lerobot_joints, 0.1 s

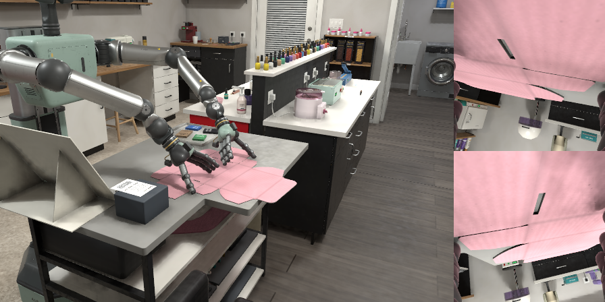R joints 94 16 -122 72 -30 -19 58, 789 -71 28, 67 15 -72, -4 98 17, 126, tips 0 -76 145, 23 74 147, 0 74 147, -23 74 147. L joints 90 29 -123 65 -11 -1 30, 827 165 29, 68 -35 -64, 33 93 -16, 126, tips 0 76 145, 23 -74 147, 0 -74 147, -23 -74 147. Torso joints 666. Base. Camera 1394 -1099 588, -42 84 -36, 89 45 1
{"right_j1.pos": 93.8, "right_j2.pos": 16.5, "right_j3.pos": -121.9, "right_j4.pos": 71.8, "right_j5.pos": -30.2, "right_j6.pos": -18.7, "right_j7.pos": 57.6, "right_grip.pos": 100, "right_thumb_x.pos": 0.0, "right_thumb_y.pos": -76.5, "right_thumb_z.pos": 144.7, "right_index_x.pos": 23.0, "right_index_y.pos": 73.9, "right_index_z.pos": 146.7, "right_middle_x.pos": 0.0, "right_middle_y.pos": 74.2, "right_middle_z.pos": 146.8, "right_ring_x.pos": -23.0, "right_ring_y.pos": 73.6, "right_ring_z.pos": 146.6, "left_j1.pos": 89.8, "left_j2.pos": 29.2, "left_j3.pos": -122.7, "left_j4.pos": 65.4, "left_j5.pos": -11.0, "left_j6.pos": -1.2, "left_j7.pos": 30.1, "left_grip.pos": 100, "left_thumb_x.pos": 0.0, "left_thumb_y.pos": 75.8, "left_thumb_z.pos": 144.9, "left_index_x.pos": 23.0, "left_index_y.pos": -74.2, "left_index_z.pos": 146.8, "left_middle_x.pos": 0.0, "left_middle_y.pos": -74.1, "left_middle_z.pos": 146.5, "left_ring_x.pos": -23.0, "left_ring_y.pos": -74.1, "left_ring_z.pos": 146.5, "t1.pos": 665.9, "forward.pos": 0.0, "left.pos": 0.0, "turn_left.pos": 0.0}

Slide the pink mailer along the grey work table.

{"right_j1.pos": 93.0, "right_j2.pos": 16.4, "right_j3.pos": -122.5, "right_j4.pos": 71.0, "right_j5.pos": -29.0, "right_j6.pos": -18.1, "right_j7.pos": 57.3, "right_grip.pos": 100, "right_thumb_x.pos": 0.0, "right_thumb_y.pos": -75.3, "right_thumb_z.pos": 145.0, "right_index_x.pos": 23.0, "right_index_y.pos": 73.9, "right_index_z.pos": 146.3, "right_middle_x.pos": 0.0, "right_middle_y.pos": 74.1, "right_middle_z.pos": 146.8, "right_ring_x.pos": -23.0, "right_ring_y.pos": 73.4, "right_ring_z.pos": 146.4, "left_j1.pos": 89.6, "left_j2.pos": 28.8, "left_j3.pos": -122.7, "left_j4.pos": 64.8, "left_j5.pos": -11.0, "left_j6.pos": -0.9, "left_j7.pos": 30.2, "left_grip.pos": 100, "left_thumb_x.pos": 0.0, "left_thumb_y.pos": 75.8, "left_thumb_z.pos": 144.8, "left_index_x.pos": 23.0, "left_index_y.pos": -74.0, "left_index_z.pos": 147.1, "left_middle_x.pos": 0.0, "left_middle_y.pos": -74.1, "left_middle_z.pos": 146.5, "left_ring_x.pos": -23.0, "left_ring_y.pos": -74.1, "left_ring_z.pos": 146.5, "t1.pos": 666.0, "forward.pos": 0.0, "left.pos": 0.0, "turn_left.pos": 0.0}
